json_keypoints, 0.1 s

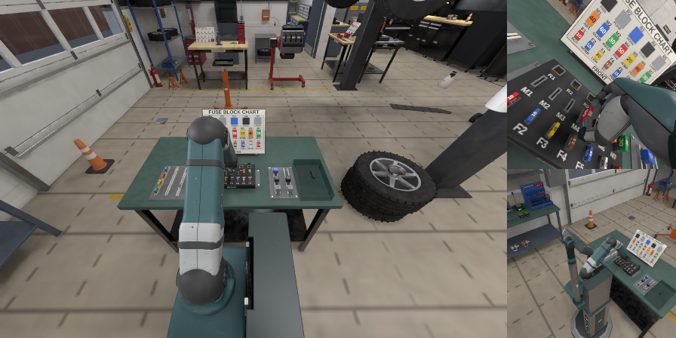R 67 -592 69, 0 -1 -100, -1 -100 1, 14, tips 17 27 107, 18 66 108, 7 45 63. Base. Head -90 47. Camera -60 96 817, 0 -69 -73, -100 0 0
{"arm": {"points": [67.1, -590.8, 188.7, 67.4, -574.8, 68.6, 67.0, -608.5, 68.8], "thumb": [17.1, 26.6, 107.4], "index": [17.7, 65.9, 108.0], "middle": [6.6, 44.8, 62.9]}, "base": [0.0, 0.0, 0.000], "head": [-1.570, 0.814]}

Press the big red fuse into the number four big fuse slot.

{"arm": {"points": [67.1, -591.6, 176.5, 67.4, -581.7, 56.5, 67.2, -601.7, 56.5], "thumb": [20.2, 55.7, 89.6], "index": [23.3, 38.2, 89.2], "middle": [6.6, 44.8, 62.8]}}
